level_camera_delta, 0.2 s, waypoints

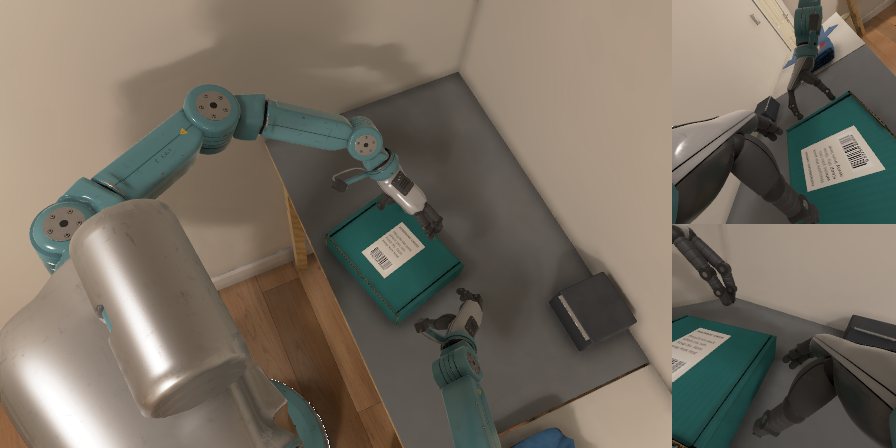R 222 1204 385, -33 82 47, 81 0 58, 90, tips 15 -5 124, 21 100 126, 4 99 126. L 145 1122 550, 10 99 -4, -82 11 56, 96, tips 15 15 121, 21 -108 123, 4 -109 124. Base. Camera 1254, 0 90 43, 100 0 0

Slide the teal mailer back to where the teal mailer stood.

R500500500500500500499t500500501i500500500m500500500 L496481513498487494500t500501500i500500500m500500500 B500500500
